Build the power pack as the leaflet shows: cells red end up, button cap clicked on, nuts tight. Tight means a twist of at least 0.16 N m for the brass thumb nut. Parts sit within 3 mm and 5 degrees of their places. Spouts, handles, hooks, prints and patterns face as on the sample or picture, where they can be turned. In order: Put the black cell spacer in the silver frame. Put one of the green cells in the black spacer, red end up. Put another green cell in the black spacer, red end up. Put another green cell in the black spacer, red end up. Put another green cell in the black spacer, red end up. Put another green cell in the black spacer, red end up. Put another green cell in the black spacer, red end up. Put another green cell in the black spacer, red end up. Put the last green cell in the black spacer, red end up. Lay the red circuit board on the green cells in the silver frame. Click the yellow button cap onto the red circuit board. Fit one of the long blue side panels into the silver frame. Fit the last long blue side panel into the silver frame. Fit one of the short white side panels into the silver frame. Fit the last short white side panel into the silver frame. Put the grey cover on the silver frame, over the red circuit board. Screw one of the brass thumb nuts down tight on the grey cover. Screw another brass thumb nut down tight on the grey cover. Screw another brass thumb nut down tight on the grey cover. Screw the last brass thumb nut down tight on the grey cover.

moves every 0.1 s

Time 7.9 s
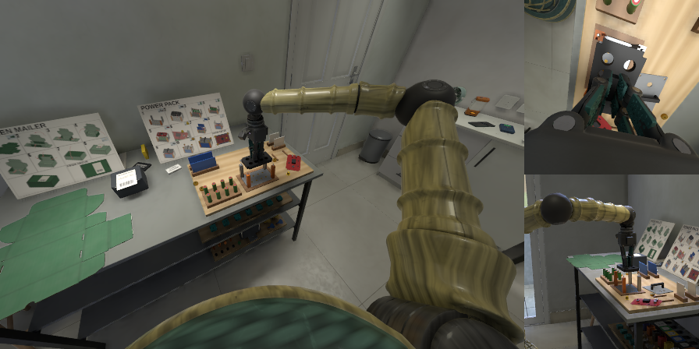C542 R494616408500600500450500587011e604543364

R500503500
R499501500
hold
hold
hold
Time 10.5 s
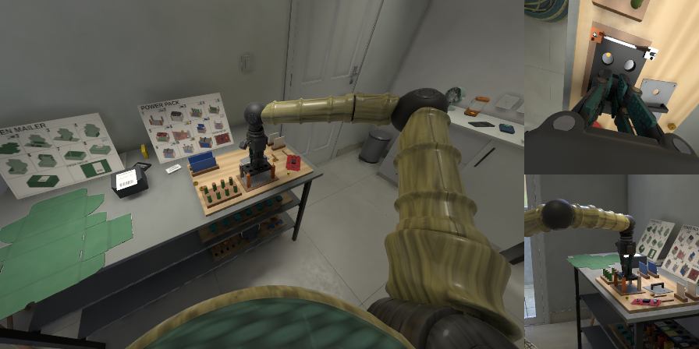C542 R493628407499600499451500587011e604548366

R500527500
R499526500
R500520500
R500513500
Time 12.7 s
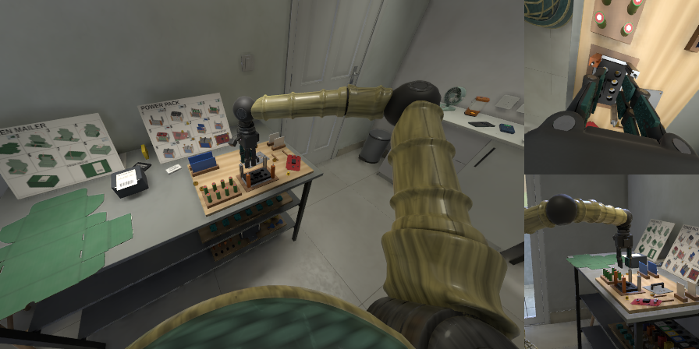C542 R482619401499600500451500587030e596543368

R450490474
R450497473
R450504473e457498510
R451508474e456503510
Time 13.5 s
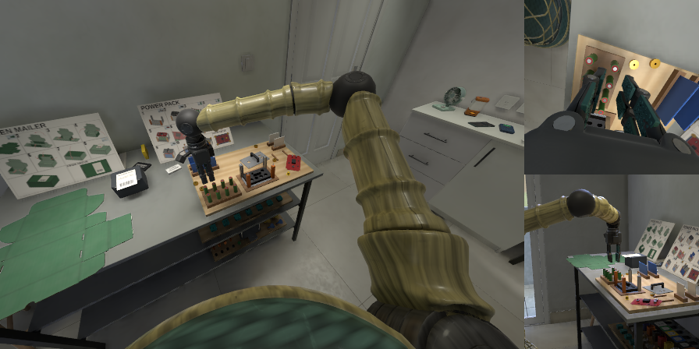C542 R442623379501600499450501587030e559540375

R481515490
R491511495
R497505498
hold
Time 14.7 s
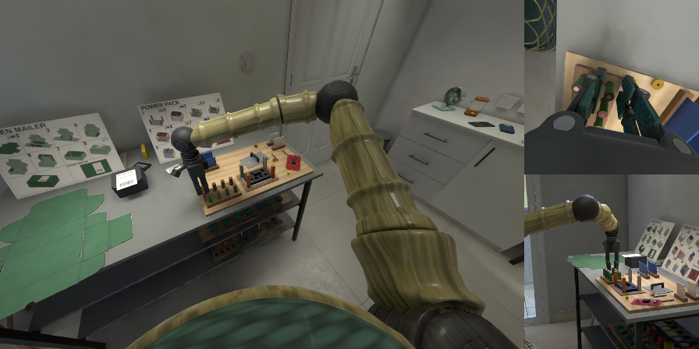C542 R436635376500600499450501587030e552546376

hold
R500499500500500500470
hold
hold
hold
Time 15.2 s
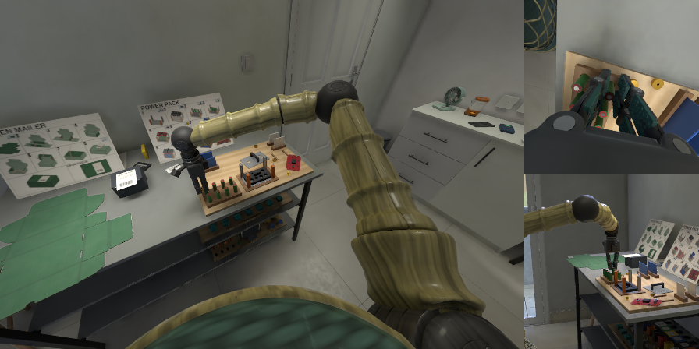C542 R436635376500600499450501587016e552546376

hold
hold
R500487500
R501474500
R506462503
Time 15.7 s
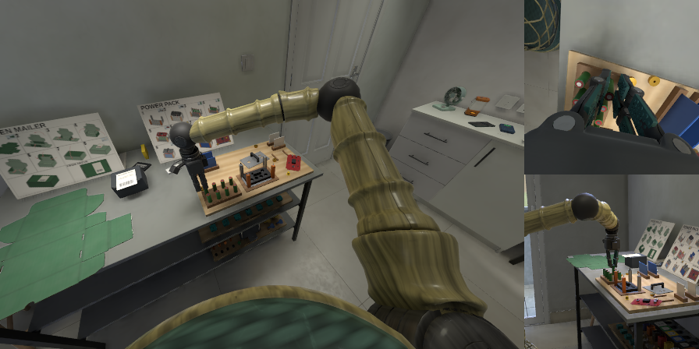C542 R436630376500600499450501587016e553543375

R513458507e518484495
R524460515
R535470521
R541480525
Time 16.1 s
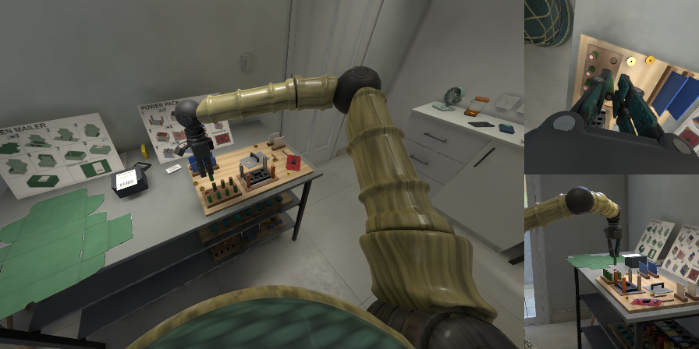C542 R446614382500600499450500587016e564537373

R544489527
R545496528
R545500528
R544505528
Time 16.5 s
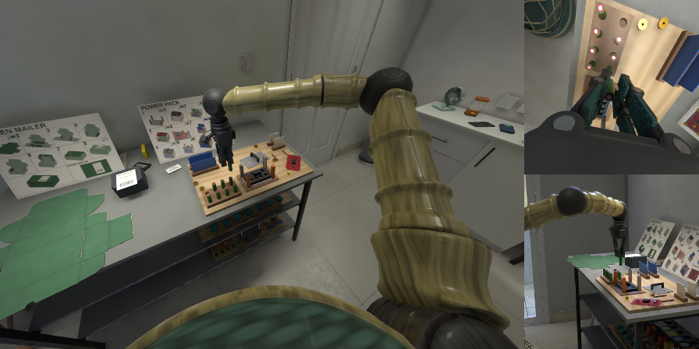C542 R465611394499600499450501587016e582538370

R544508528e535513494
R543511527
R543514527
R541518525
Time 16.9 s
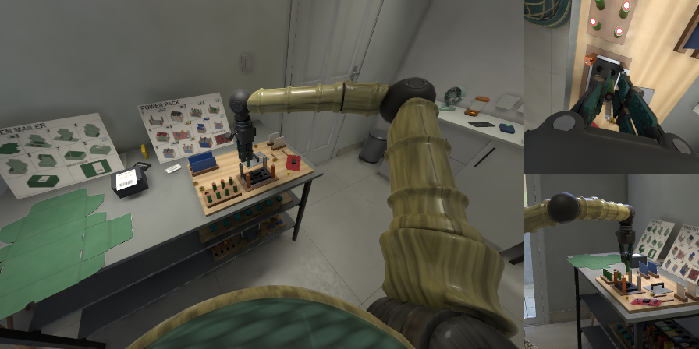C542 R484616406499600499450500587016e596543368

R538522523
R528523518
R518522512
R508517504
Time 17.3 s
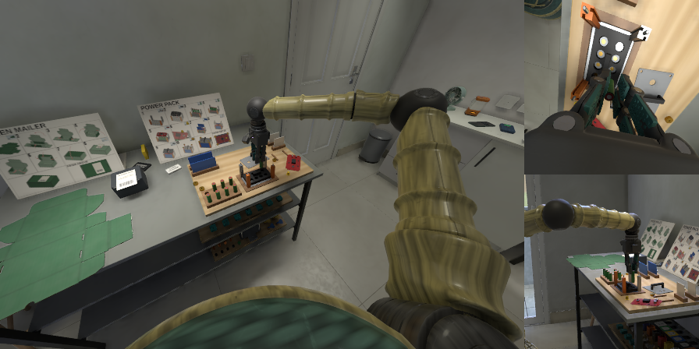C543 R496626414499600499450501587016e604548366

R501510500
hold
R499500500
hold
hold
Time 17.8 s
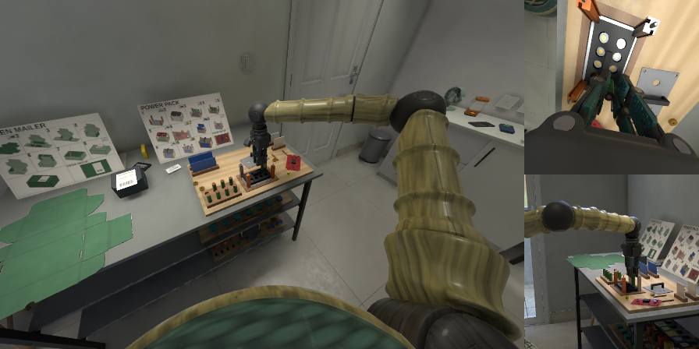C542 R497628415500600499450500587016e605549366

R499502499
R499504499500501501500
R500505500
R500504500
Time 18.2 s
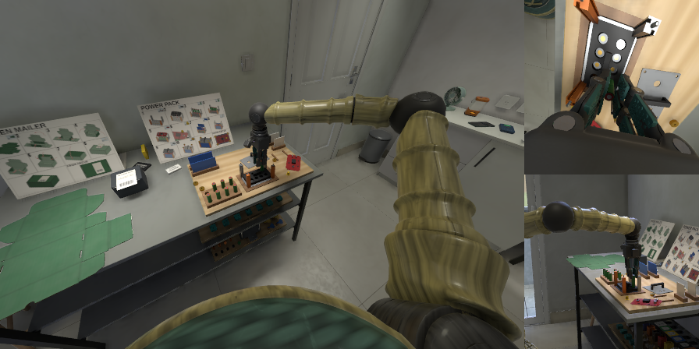C542 R497630415499600499451500587016e605550366

R500505500
R499507499
R500507500
R500506500
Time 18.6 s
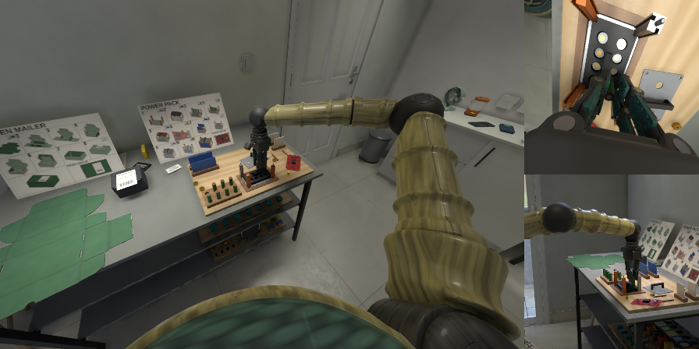C542 R497633415499600499451500587016e605551366

hold
hold
hold
R499500499500500500510
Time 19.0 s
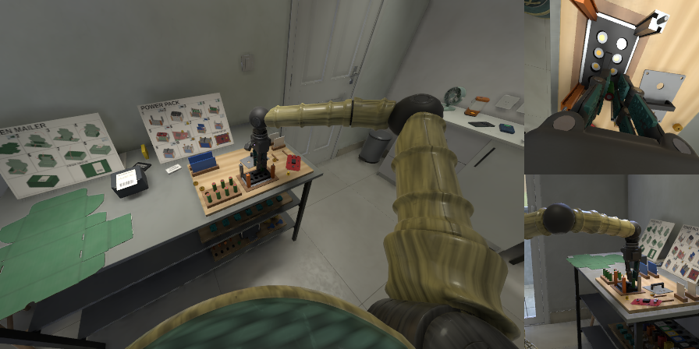C542 R497633415499600499451500587016e605551366

R500500499500500500508
R500500500
hold
hold
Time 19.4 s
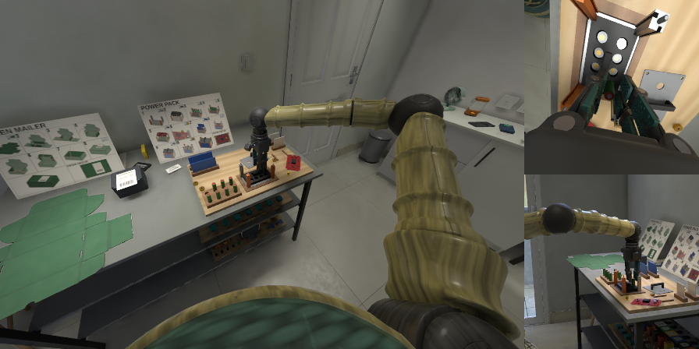C542 R497634415499600499451500587024e605551366

hold
R499489499
R498478498500500500506e501493498
R490471493e497490499
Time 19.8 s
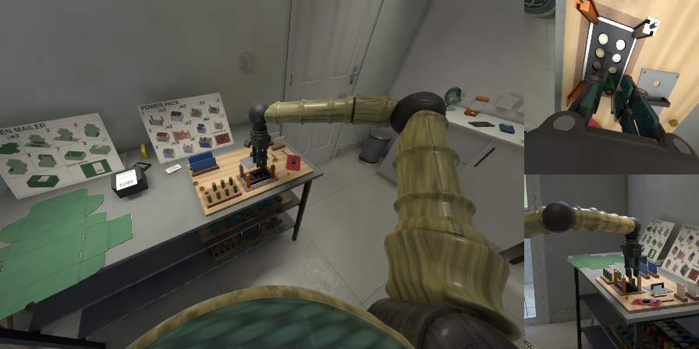C542 R496628414499600499451500587030e605550366

R479471486e488487502
R466476477e479485505
R458483471500499499500e472487508
R454493468
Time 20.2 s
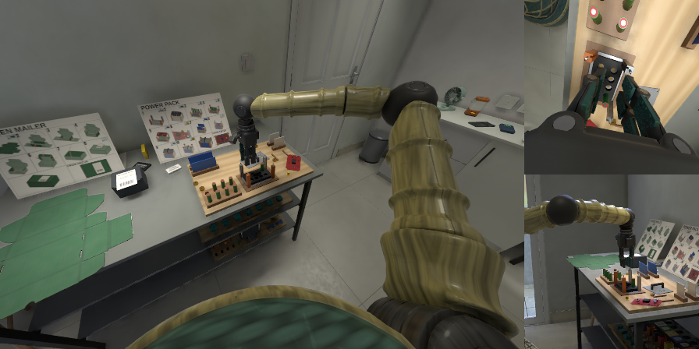C542 R482619404499600500450500587030e597544368

R454503469
R463515475
R474522482
R487521490
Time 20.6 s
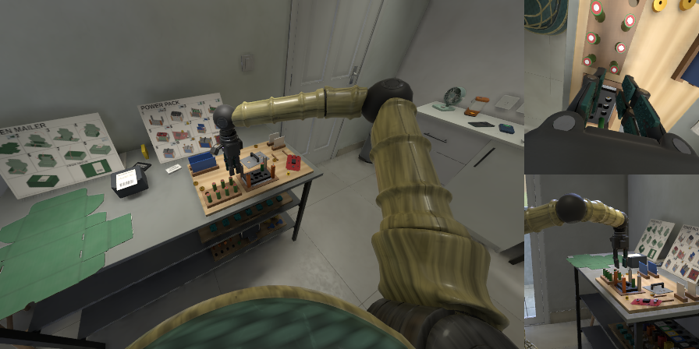C542 R468625394500600499450501587030e584544372

R495514496
R499506500
hold
R500500500
hold
R500501500
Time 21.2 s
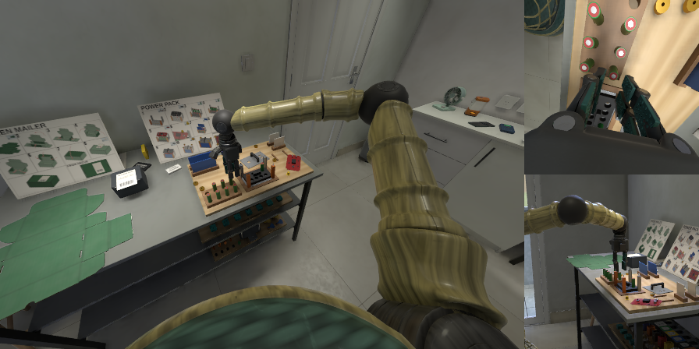C542 R467628394499600499450500587030e583545372

R500506500
R500513500
R500516500
R500515500
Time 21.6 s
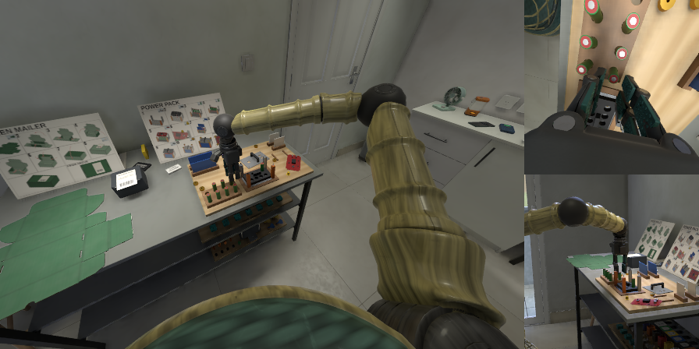C542 R467633394499600499450500587030e582547373

R500509500
hold
hold
R500500499501500500470
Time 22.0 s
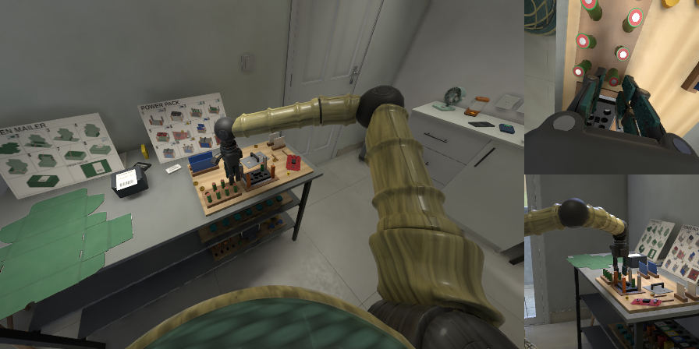C542 R467635394499600499450500587030e582548373

hold
hold
hold
hold
hold
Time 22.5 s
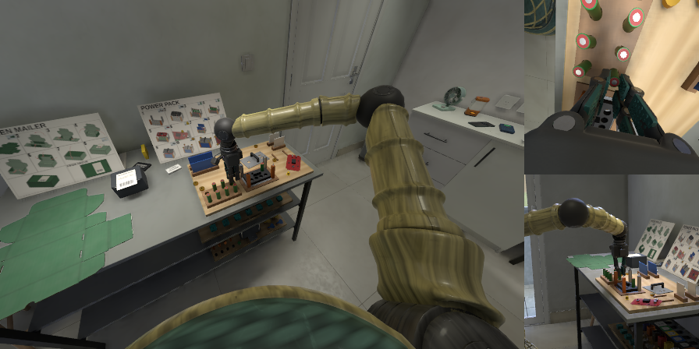C542 R467635394499600500450500587016e582548373

R499487500e501497499
R501474501e504492497
R510466507
R520467514
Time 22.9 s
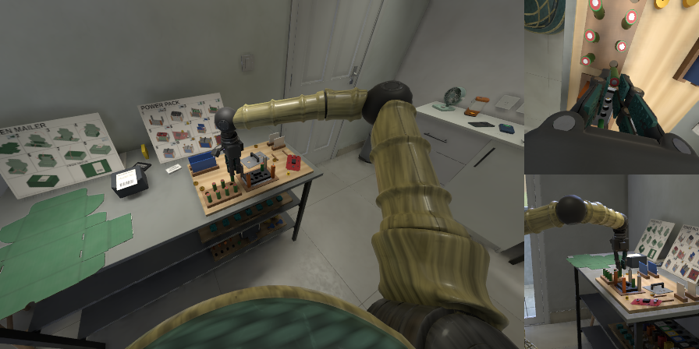C542 R470624396499600500450499587016e585545372

R531475524
R538488529
R534504526
R523516518
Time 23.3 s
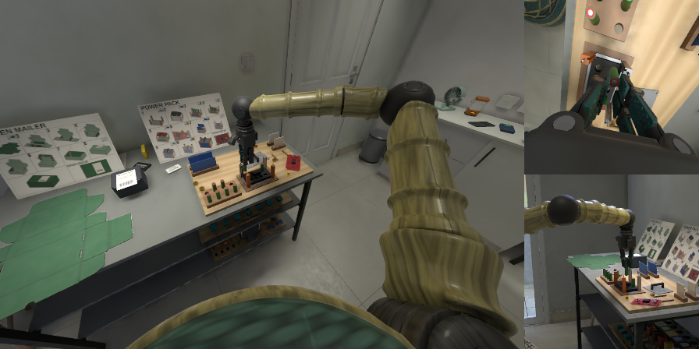C542 R484622407499600500450500587016e596544368

R511521509500501499500
R503519503
R500512499
R499504499
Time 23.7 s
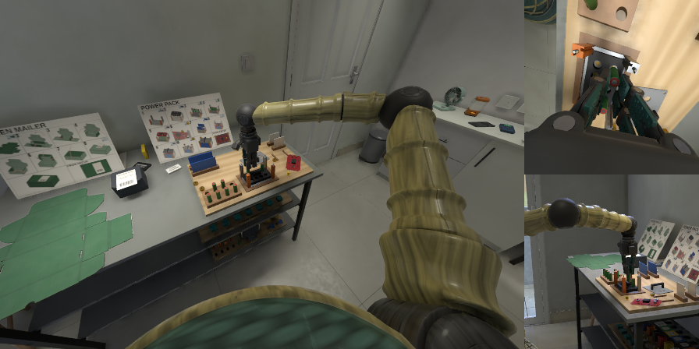C542 R486628408500600500451500587016e597547369

hold
hold
R499502499
R500505499501500501500
R500505500
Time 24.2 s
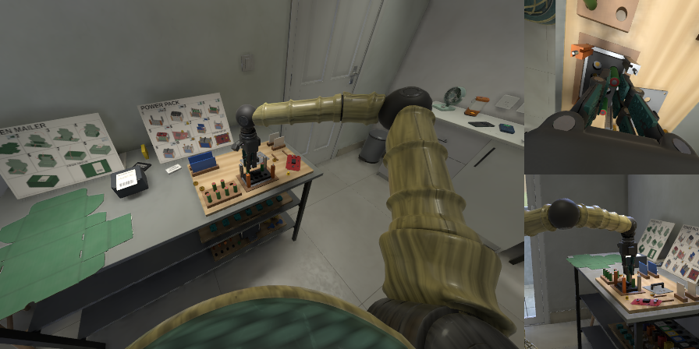C542 R486629408499600500451499587016e597548369

R500504500
R499505500
R499507500e499507502
R500507500
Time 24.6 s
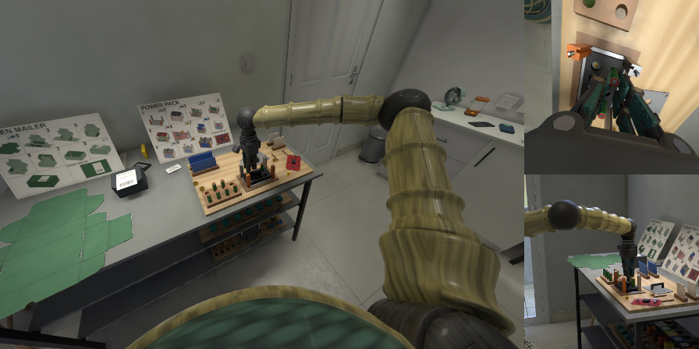C542 R486632408499600500451499587016e597550369

R500506500
R500503499
hold
hold
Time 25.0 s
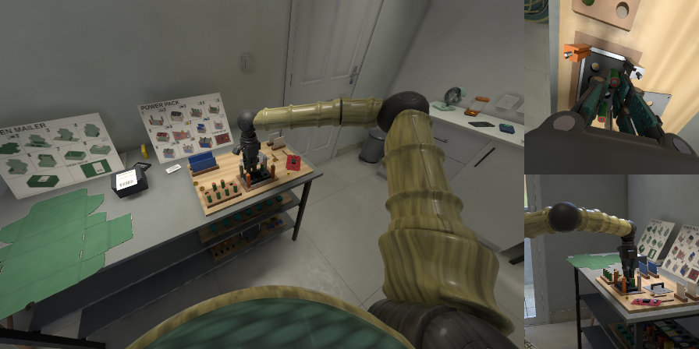C542 R486634408499600500451499587016e597551369

hold
R500500500500500500510
R500500500500500500508
hold
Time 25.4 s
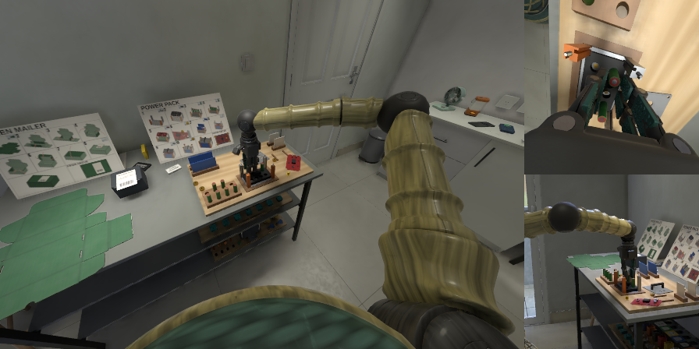C542 R486634408499600500451499587024e597551369

hold
hold
hold
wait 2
R499499500
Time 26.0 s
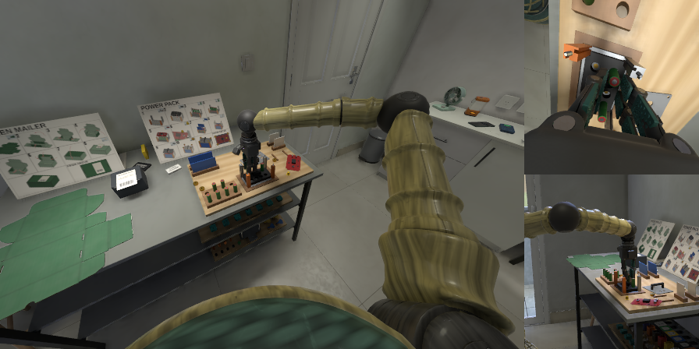C542 R486634408499600500451499587024e597551369

R499495500
R500488500
R500478499
R498471498500500500506
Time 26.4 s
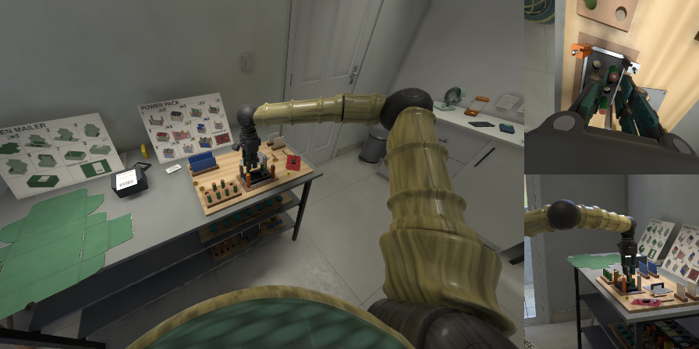C542 R486627408499600501451499587024e598548369

R492470494
R484475489
R472486480
R461496474500499499500
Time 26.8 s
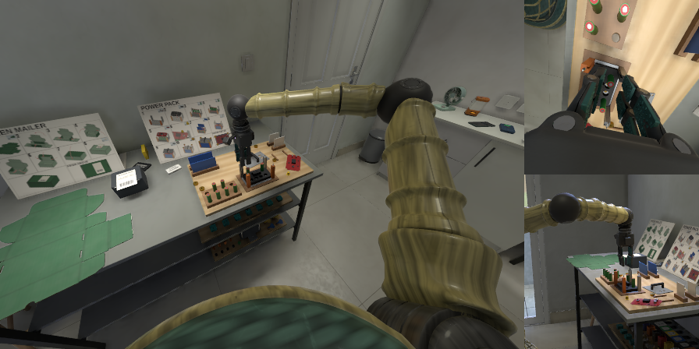C542 R477619402499600501451499587030e593543369

R457506471e466498510
R459513471499500500500e467504510
R467518476e472507509
R475518483
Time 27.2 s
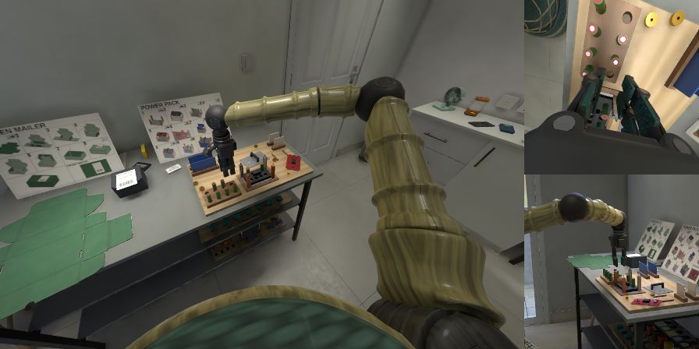C542 R461624391500600500450500587030e579543373

R485515490
R494511495
hold
R500501500
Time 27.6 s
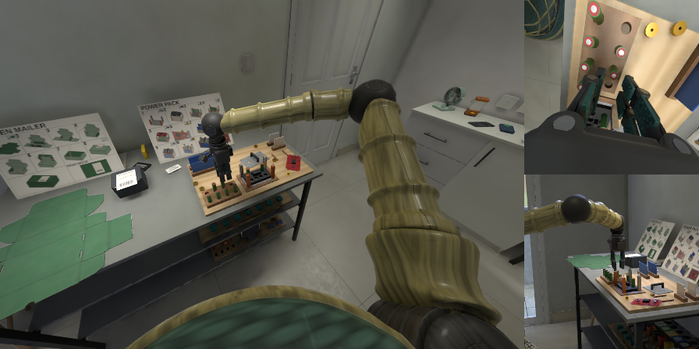C542 R459628389499600500451500587030e575545374

hold
hold
R500506500
R500513500
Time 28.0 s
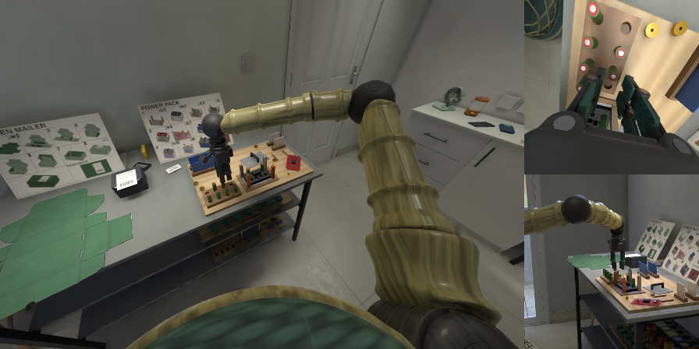C542 R459630389499600500451500587030e575545374

R500517500
R500515500
R500509499
hold
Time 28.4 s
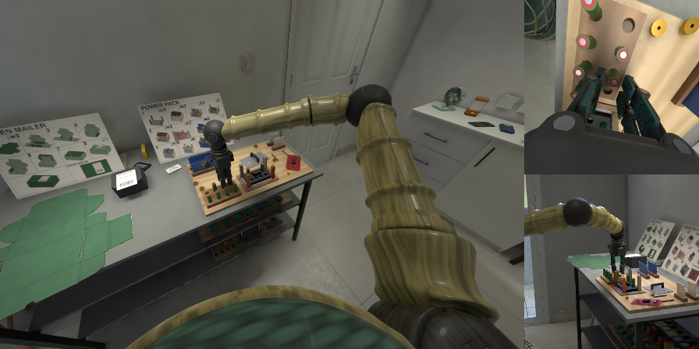C542 R459635389499600500451500587030e575548375

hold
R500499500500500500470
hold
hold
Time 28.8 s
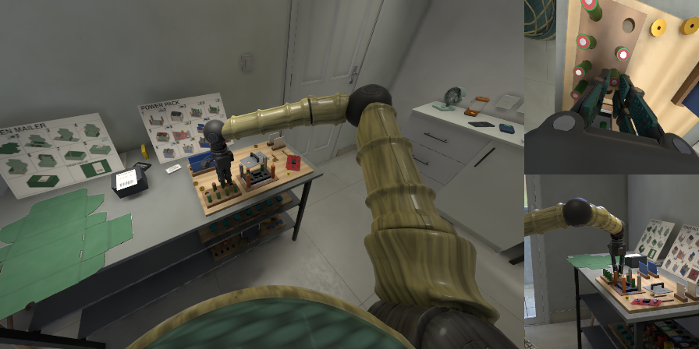C542 R459635389499600500450500587016e575548375

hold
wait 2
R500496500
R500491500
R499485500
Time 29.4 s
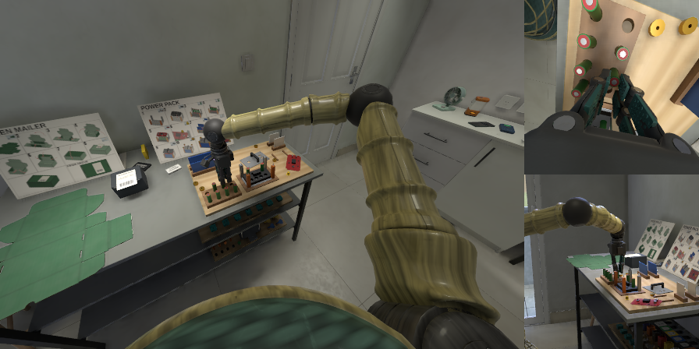C542 R459633389499600500451500587016e575547374

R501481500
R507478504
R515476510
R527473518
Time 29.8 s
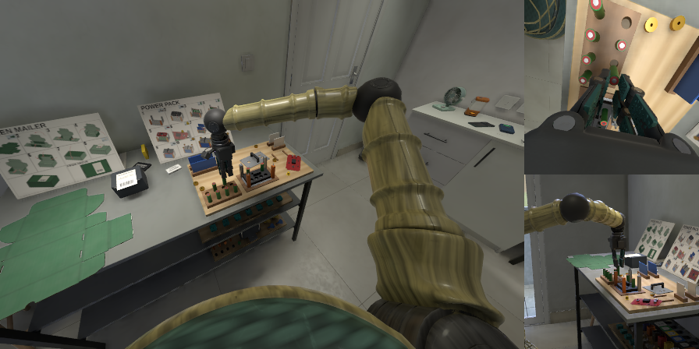C542 R462624391499600500451500587016e579543373

R536472524e531496491
R541475527
R543482528
R541493528
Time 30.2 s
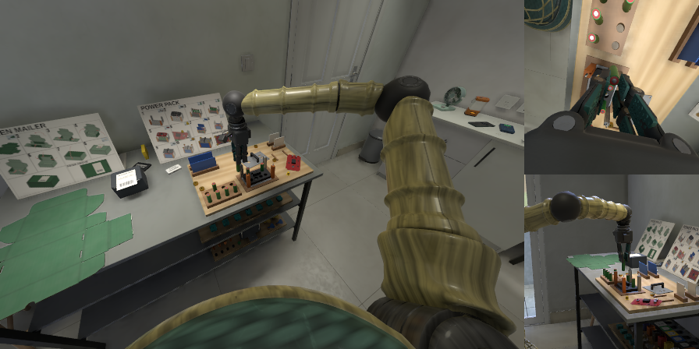C542 R479614402499600499450500587016e593541368

R538505526
R528522519
R516533511
R505532505
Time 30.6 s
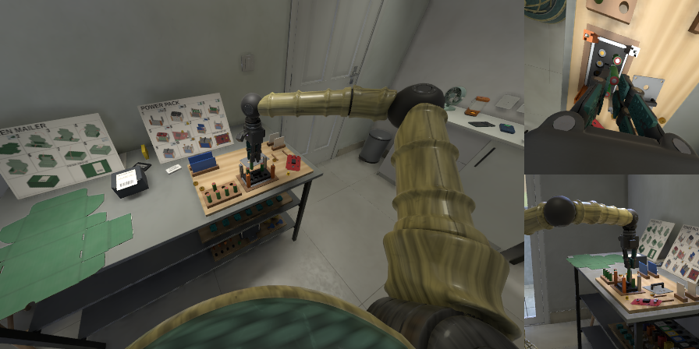C542 R491622411499600499450500587016e601546367

R501523501
R500512499
hold
hold
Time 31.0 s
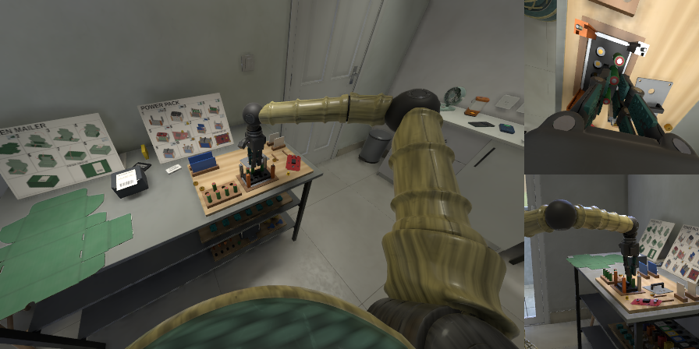C542 R491629411499600500450500587016e601549367

hold
R499502501500500499500
R500504502501500499500
R500505501
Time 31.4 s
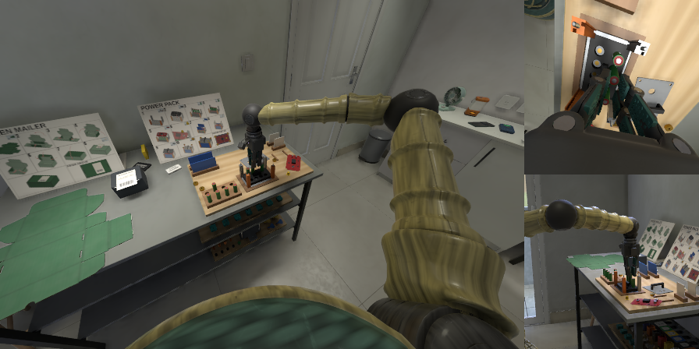C542 R492630412500600500450500587016e601549367

R500504500
R500505500
R500507500e501507501
R500507500
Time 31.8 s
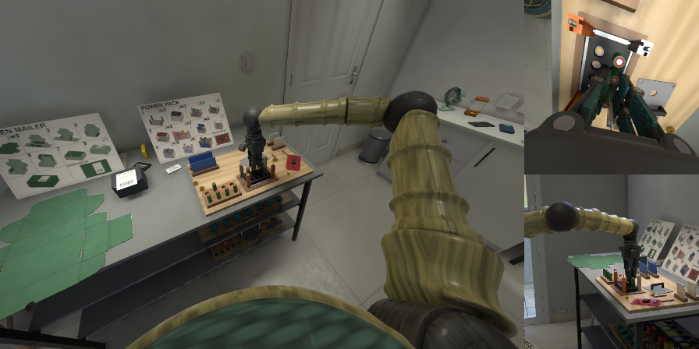C542 R492632412500600500450500587016e601550368

R500506500
R499504500
hold
hold
hold
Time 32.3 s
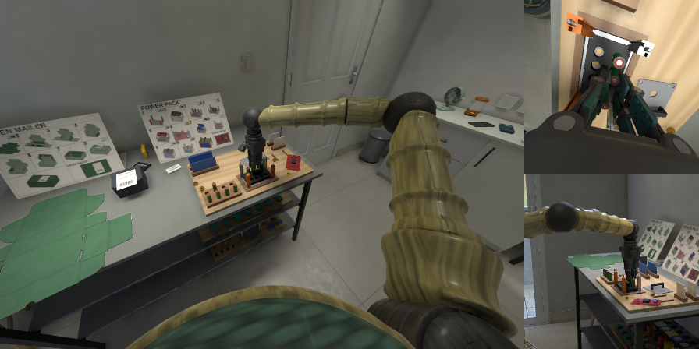C542 R491632412500600500450500587016e601551368

R500502500
R500500500500500500510
R500499500500500500508
hold
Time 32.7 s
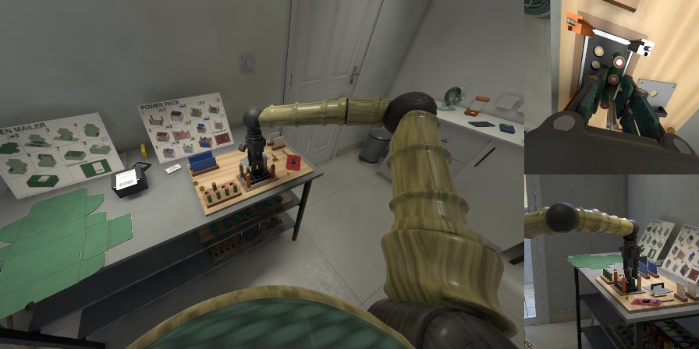C542 R492632412500600500450500587024e601551368

hold
hold
hold
hold
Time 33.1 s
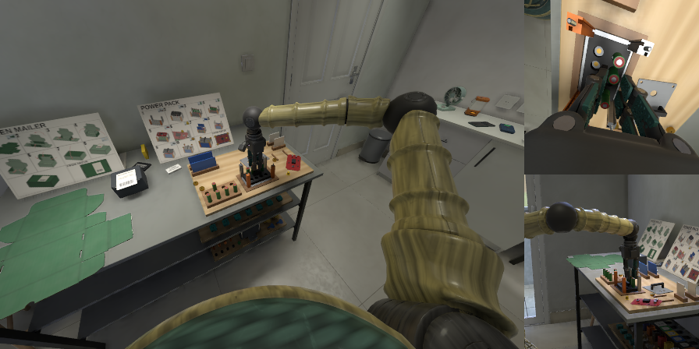C542 R492632412500600500450500587024e601551368

hold
hold
hold
R500492500
R499483499500500499506
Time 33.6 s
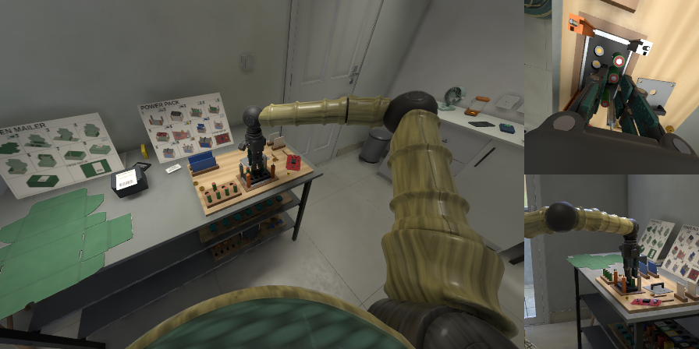C543 R492630412500600500450500587024e601550368

R494473496501500498500
R486468491502500496500
R474471483504500493500
R465479477506500489500
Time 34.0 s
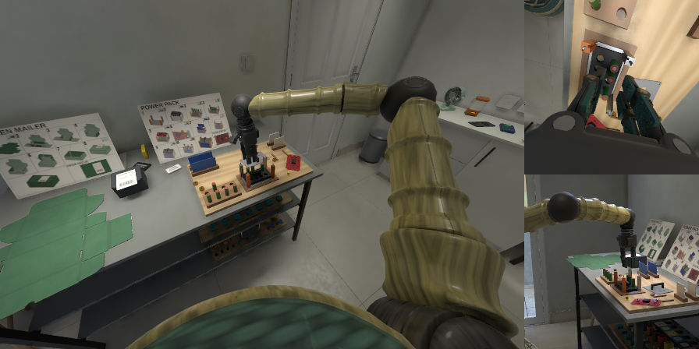C542 R484618407507600505450499587030e595542368

R460489474507500487500e447477509
R458496473507500487500e441482509
R458502473507500488500
R458505473506500488500
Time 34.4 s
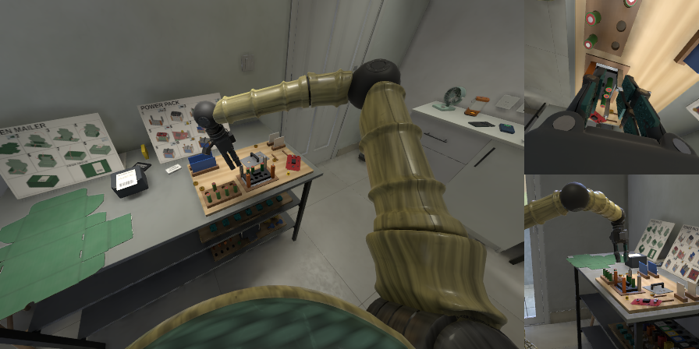C542 R467617395526595515450500587030e570533371

R459508473506500488500
R461511474506500488500
R468514478506500490500
R476515483504500493500
